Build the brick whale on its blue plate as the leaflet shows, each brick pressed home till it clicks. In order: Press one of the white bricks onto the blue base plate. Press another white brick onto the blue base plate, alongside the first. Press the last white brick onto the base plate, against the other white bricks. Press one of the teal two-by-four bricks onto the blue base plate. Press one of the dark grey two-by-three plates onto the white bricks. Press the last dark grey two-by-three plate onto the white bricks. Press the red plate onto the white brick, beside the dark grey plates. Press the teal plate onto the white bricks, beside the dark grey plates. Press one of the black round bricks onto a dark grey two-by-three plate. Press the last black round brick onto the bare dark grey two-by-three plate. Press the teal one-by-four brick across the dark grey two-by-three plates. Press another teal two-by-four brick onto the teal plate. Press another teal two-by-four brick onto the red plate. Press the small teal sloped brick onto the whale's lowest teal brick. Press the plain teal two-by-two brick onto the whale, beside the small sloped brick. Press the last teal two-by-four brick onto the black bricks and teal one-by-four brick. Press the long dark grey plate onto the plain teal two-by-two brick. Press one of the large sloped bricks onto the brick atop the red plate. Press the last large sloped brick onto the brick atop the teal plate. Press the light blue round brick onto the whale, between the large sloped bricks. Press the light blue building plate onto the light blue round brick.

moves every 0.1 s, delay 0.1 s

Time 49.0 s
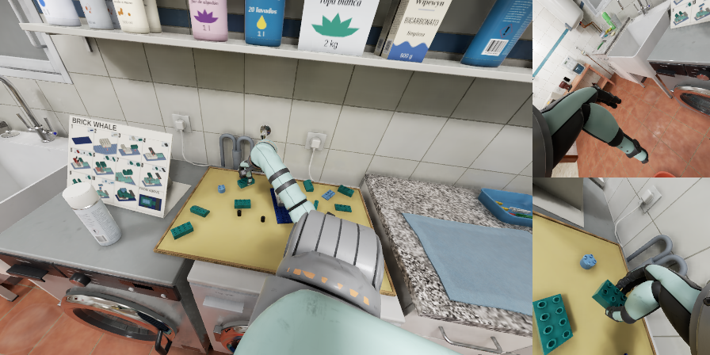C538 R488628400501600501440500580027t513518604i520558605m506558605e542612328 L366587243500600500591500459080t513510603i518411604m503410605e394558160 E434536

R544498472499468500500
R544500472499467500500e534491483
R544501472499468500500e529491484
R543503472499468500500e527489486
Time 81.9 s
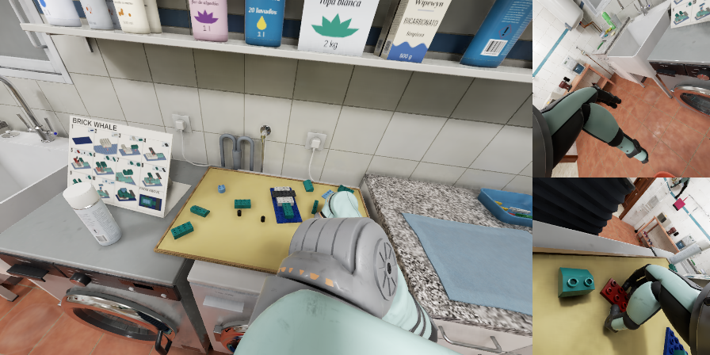C538 R538646336500600499408500462018t514517590i514559591m505536562e575613279 L366587243500600500591500459080t513510603i518411604m503410605e394558160 E434536

R501495500m500500497
R501491499i500496500m500500497
R501489499
R500486500t500503499i501495499m500500497e504496503
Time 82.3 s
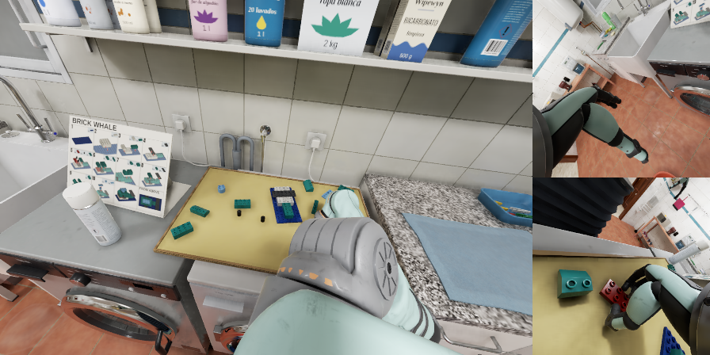C538 R538644336500600499408500462016t514519590i514559592m505537558e576612279 L366587243500600500591500459080t513510603i518411604m503410605e394558160 E434536

R500480502500502500500
R499475507500506500500
R496479521500517500500m500501498
R493485535500528500500e491508517
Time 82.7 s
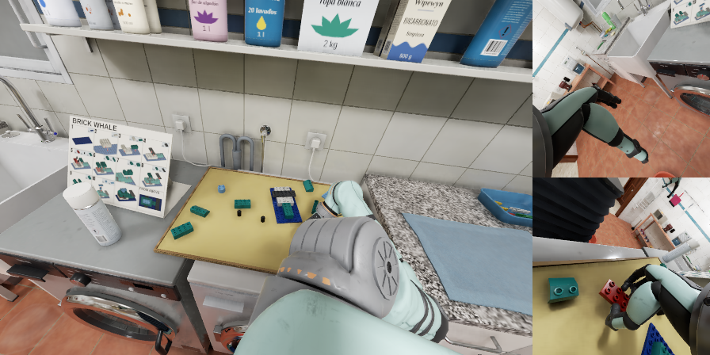C538 R537636339500600500405500469016t514519590i514559592m505537555e579609282 L366587243500600500591500459080t513510603i518411604m503410605e394558160 E434536

R492490542501532500500e483515518
R492493543501533500500e481515518
R492494542501533500500e480514518
R492495542501533500500e478514518
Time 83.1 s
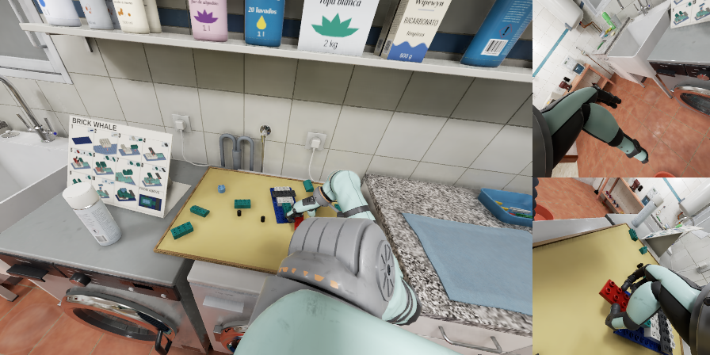C538 R534632357500600499401500516016t514519590i514559592m505538554e574613290 L366587243500600500591500459080t513510603i518411604m503410605e394558160 E434536

R492496542501534500500e476514519
R492497542501534500500e475513520
R492498542501534500500e473511521
R492499542501533500500e471510522
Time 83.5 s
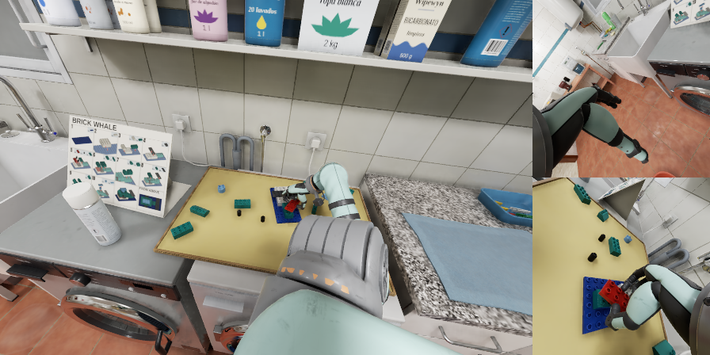C538 R530631376500600499421500562016t514519590i514559592m505538554e564618299 L366587243500600500591500459080t513510603i518411604m503410605e394558160 E434536

R492500542501533499500e469508523
R491502542501533499500
R492502539502531499500
R493502534502528499500
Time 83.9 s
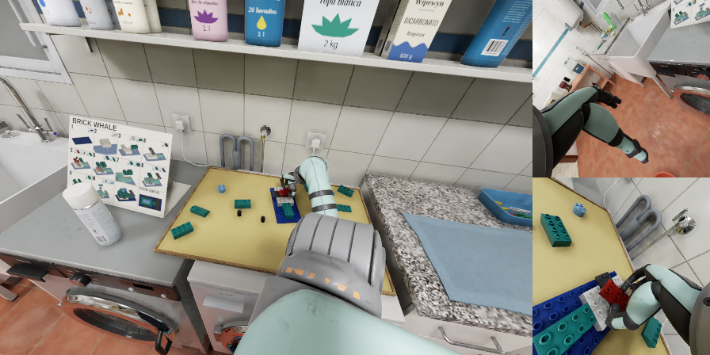C538 R526632394500600499459501591016t514519590i514559592m505538554e552621310 L366587243500600500591500459080t513510603i518411604m503410605e394558160 E434536

R495503526501521500500
R497504516501514500500
R499502507501507499500
hold
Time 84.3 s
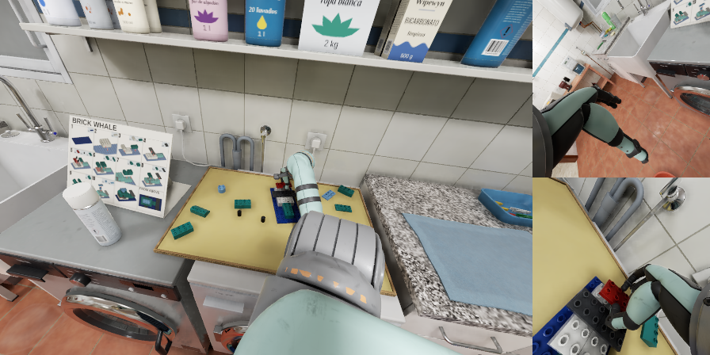C538 R524634404499600500486500599016t514519590i514559592m505538554e543621316 L366587243500600500591500459080t513510603i518411604m503410605e394558160 E434536

hold
hold
R500500499499501503500
R499503499499501506500
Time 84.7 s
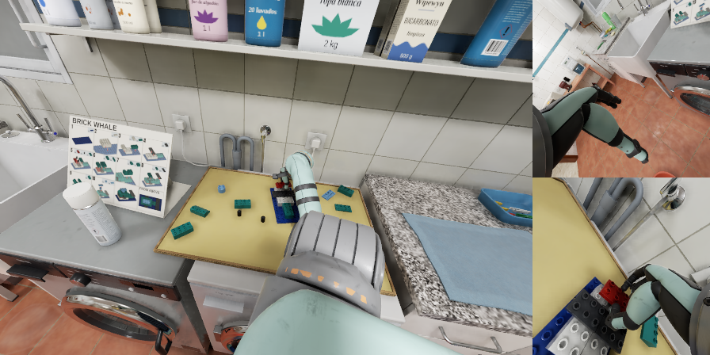C538 R524635405500600500487500599016t514519590i514559592m505538554e542621317 L366587243500600500591500459080t513510603i518411604m503410605e394558160 E434536

R499505498499501506500
R501506497499500504500
R501505497500500503500
R501503497500500501500
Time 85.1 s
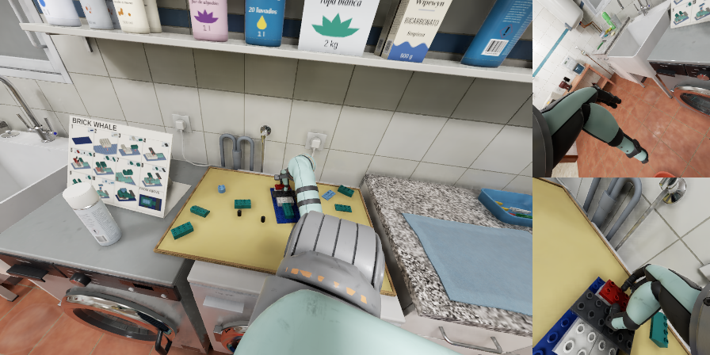C538 R524637404492600498488501599016t514519590i514559592m505538554e542622316 L366587243500600500591500459080t513510603i518411604m503410605e394558160 E434536

R501501498
R502501499t501502500i501494497
hold
hold
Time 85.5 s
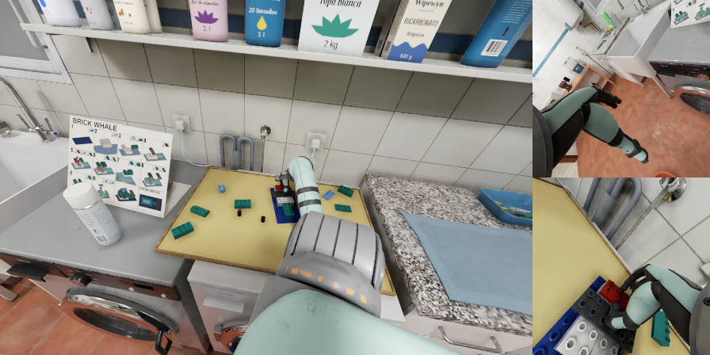C538 R524638404491600498488501599016t514520590i514559592m505538554e542622316 L366587243500600500591500459080t513510603i518411604m503410605e394558160 E434536

R501500499t500501500i500495498
R501499499i500498500
Rt499500500i500501500
Rt499499500i500502500
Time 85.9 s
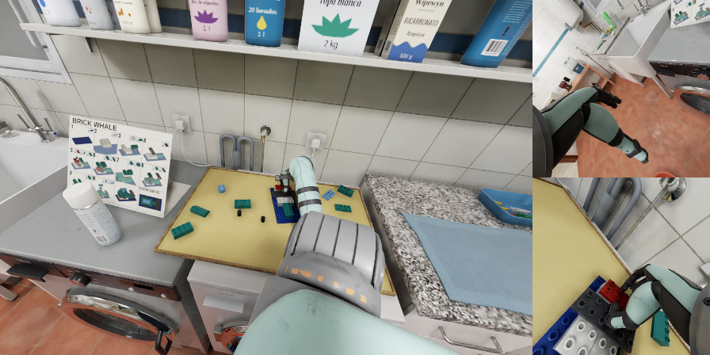C538 R524638404491600498488501599016t515520590i514559592m505538554e542622316 L366587243500600500591500459080t513510603i518411604m503410605e394558160 E434536

Rt499497500i500503500
R501497499t499496501i500503500
R501492498t499493501i500505500m500500501
R501487496500500499500t499495500m500499504
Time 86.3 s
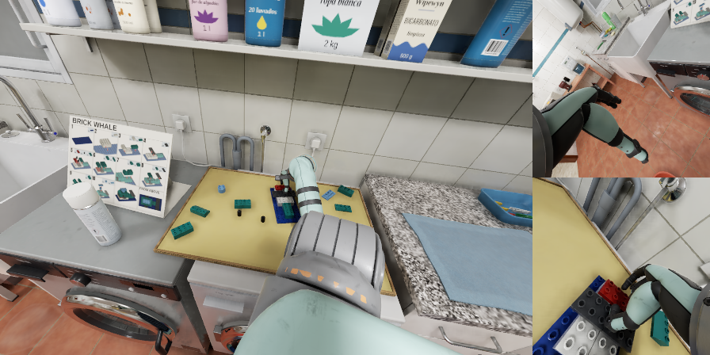C538 R524637404491600498488501599021t514517590i514563592m505538554e542622315 L366587243500600500591500459080t513510603i518411604m503410605e394558160 E434536

R501488487498500495500i499503500m500499506
R502494478496500492500m500499506
R502500483496500494500i499500499m500500504
R501505492498500497500t501500500m500500503
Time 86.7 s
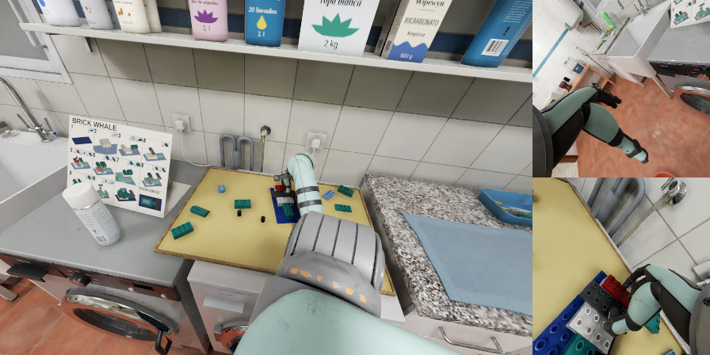C538 R525634398499600495488505599026t513513590i513566592m505536560e543622314 L366587243500600500591500459080t513510603i518411604m503410605e394558160 E434536

R500512497t500500501
R500516498
R502514497
R504514496
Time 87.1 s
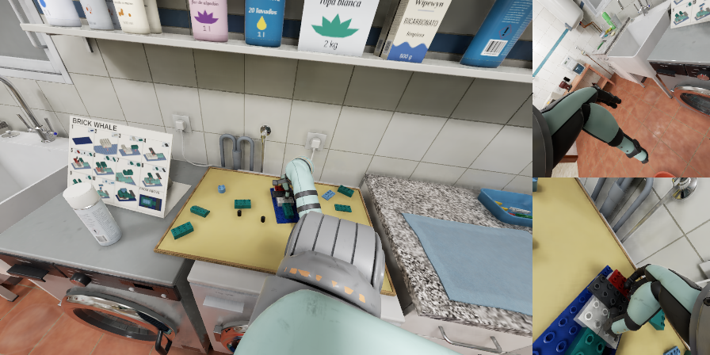C538 R525639398501600494488506599026t513512591i514566589m505536562e543623313 L366587243500600500591500459080t513510603i518411604m503410605e394558160 E434536

R504513496i500500504
hold
Ri499498506
Ri499497507
R503511499t500500499
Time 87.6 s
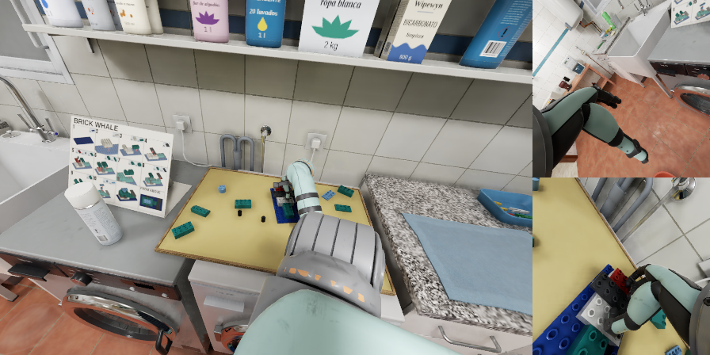C538 R526639398500600496488504599027t513513591i514568587m505536562e544624312 L366587243500600500591500459080t513510603i518411604m503410605e394559161 E434536

R502506500i499497508e495501502
R500501501i499497508
R500497502
R501493501
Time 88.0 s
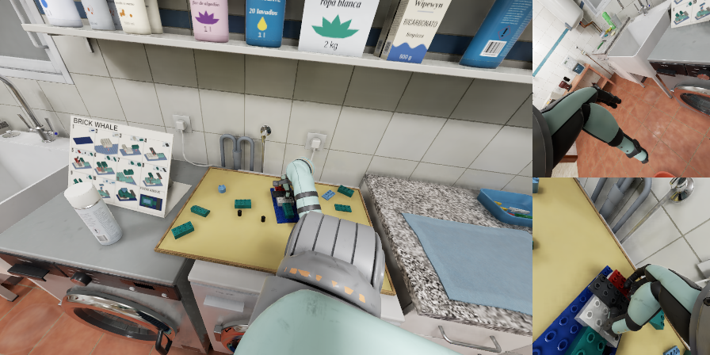C538 R525638398501600496488504599025t513513590i513565592m505536562e543624313 L366587243500600500591500459080t513510603i518411604m503410605e394558161 E434536

R504485499i500500502
R509477498499501500500i500500499
R527481494500503500500i501501496
R545489490501505500500
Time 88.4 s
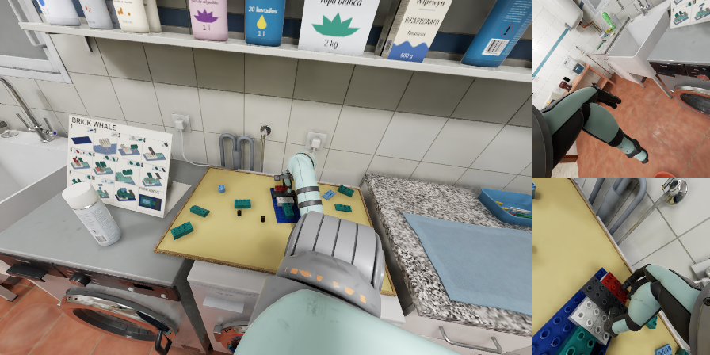C538 R527632397501600494489507599025t513513590i513564596m505536562e543622314 L366587243500600500591500459080t513510603i518411604m503410605e394558160 E434536

R555496488502506500500i500502497
R557500488502506500500
R556502489502506500500e520498483
R555504489502507500500e517498484
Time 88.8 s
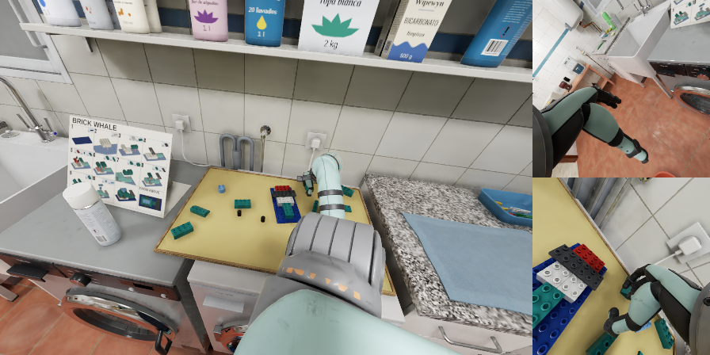C538 R549630393500600496497504600026t513513590i513566592m505536562e553621308 L366587243500600500591500459080t513510603i518411604m503410605e394558160 E434536

R555507489502507500500e517497484
R554508489502506499500e517496485
R550510490502506499500e514496487
R542513491501505499500e509498489
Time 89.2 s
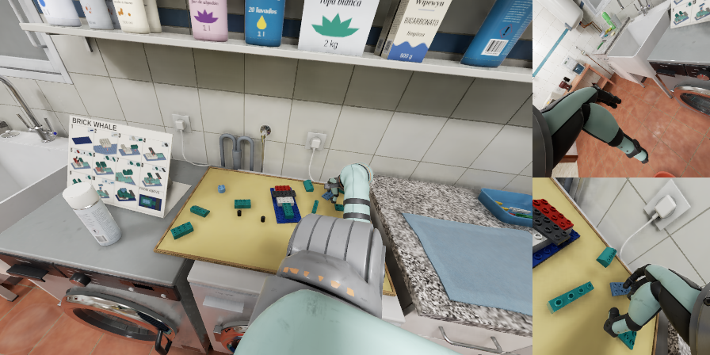C538 R573633389499600499506501600026t513513590i513566592m505536562e561620301 L366587243500600500591500459080t513510603i518411604m503410605e394558160 E434536

R529514493501503499500
R515513496501502499500
R506507498
hold
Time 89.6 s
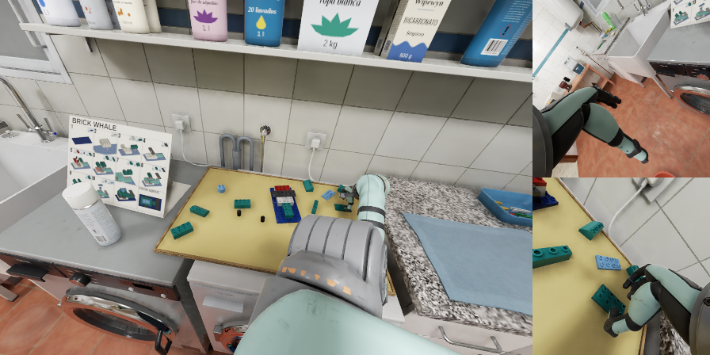C538 R586640386500600500512500599026t513513590i513566592m505536562e563619298 L366587243500600500591500459080t513510603i518411604m503410605e393558160 E434536

hold
hold
hold
R500507499500500501500
R499514499
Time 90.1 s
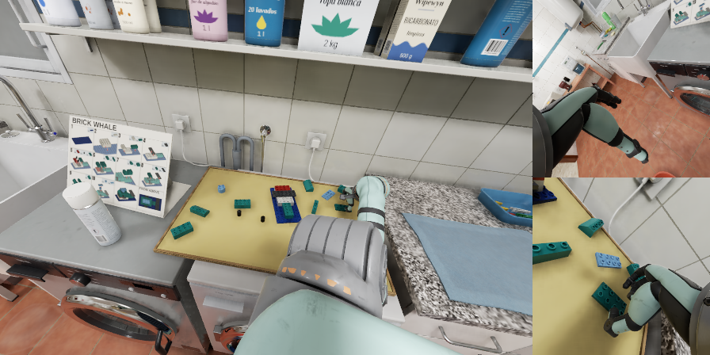C538 R586641386500600500512500599026t513513590i513566592m505536562e563619297 L366587243500600500591500459080t513510603i518411604m503410605e394558160 E434536

R499513499
R500507499
R501502499
hold
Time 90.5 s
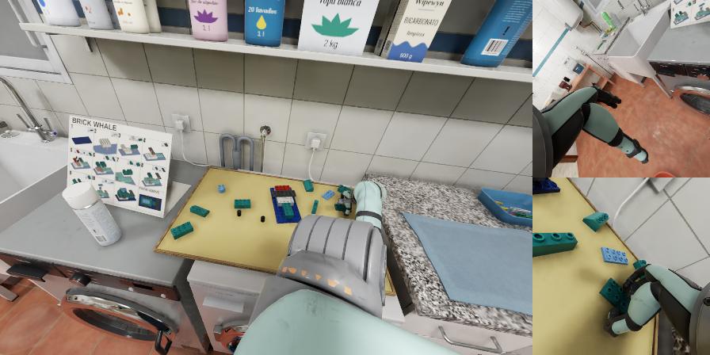C538 R586646386500600500512500599026t513513590i513566591m505536562e562620297 L366587243500600500591500459080t513510603i518411604m503410605e394558160 E434536

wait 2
Rt500503500i500495500
hold
Rt500503500
Rt500503500i500495500
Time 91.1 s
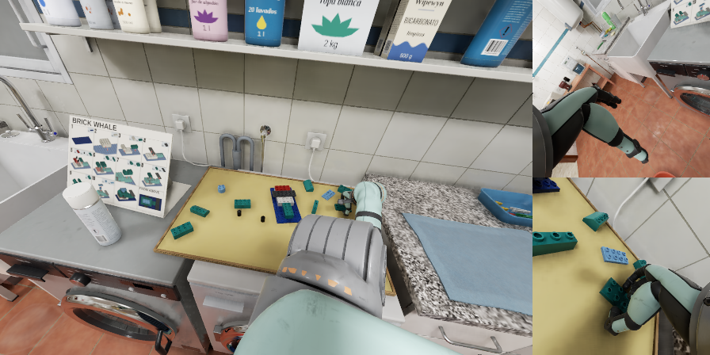C538 R586646386500600500512500599022t513515590i513563591m505536562e562620297 L366587243500600500591500459080t513510603i518411604m503410605e394558160 E434536

Ri501495500
hold
Rt501502500i501495500
Rt500499500i500499500
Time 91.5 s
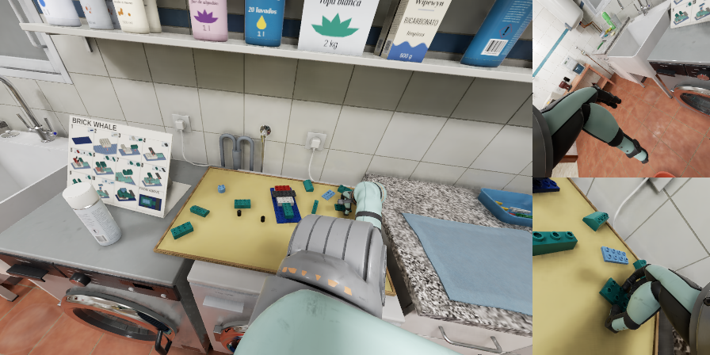C538 R586646386500600500512500599018t513517590i514560591m505536562e562620297 L366587243500600500591500459080t513510603i518411604m503410605e394558160 E434536

Rt500502500i500497499m500500498
Ri500497499m500500497
R500497499t500504499i500496499
R500493499m500500497
R501489499i501495499m500500497
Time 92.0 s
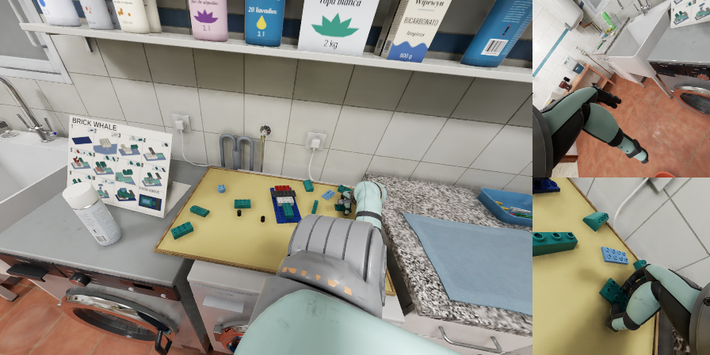C538 R586646386500600500512500599016t513518590i514558591m505536560e562620297 L366587243500600500591500459080t513510603i518411604m503410605e394558160 E434536

R501487499
R496485499500499500500m500500497
R489481499500498500500
R474480499500497500500e493503504
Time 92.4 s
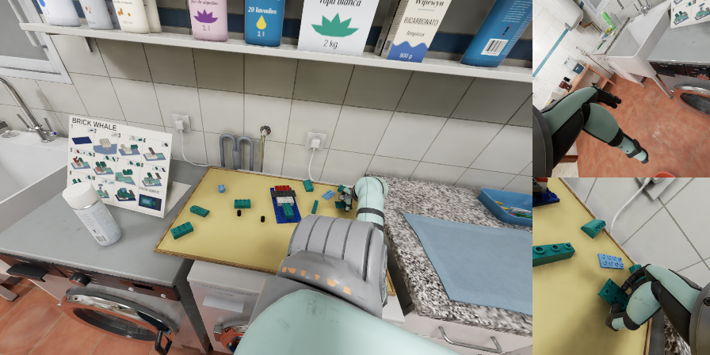C538 R584640386500600500511500599016t514519591i514558591m505536556e563619297 L366587243500600500591500459080t513510603i518411604m503410605e393558160 E434536

R456483500500495500500
R444486501500493500500t500503499m500501499
R440488500500493501500
R439491500500493501500e477510508
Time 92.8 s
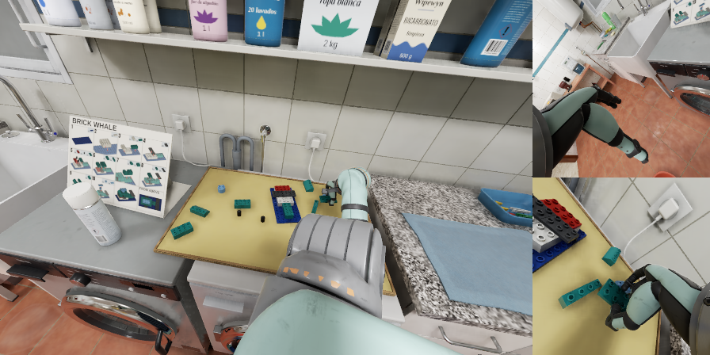C538 R564634387500600500503500600016t514519591i514558591m505537555e559622299 L366587243500600500591500459080t513510603i518411604m503410605e394558160 E434536

R439495500500493501500e474510509
R442498500500493501500e475508508
R446500500500493500500e476506507
R456501500500494500500e479505506
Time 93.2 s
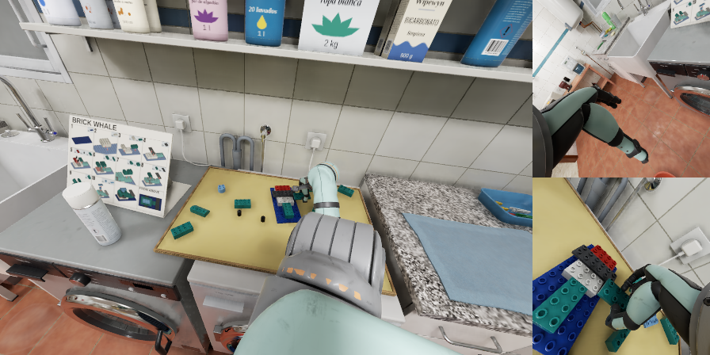C538 R538633387500600500493500600016t514519591i514558591m505537554e548626302 L366587243500600500591500459080t513510603i518411604m503410605e394558160 E434536

R469503500500496501500
R483503500
R494501499500499501500
hold
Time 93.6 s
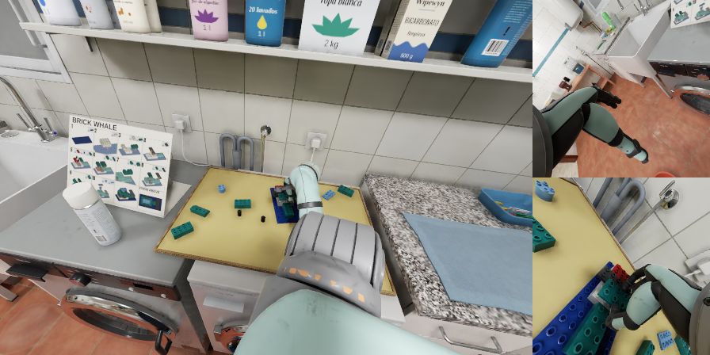C538 R527634388500600500488500599016t514519591i514558591m505537554e542628303 L366587243500600500591500459080t513510603i518411604m503410605e394558160 E434536

R501498499
hold
R501499499500500501500
R501501499501501503500
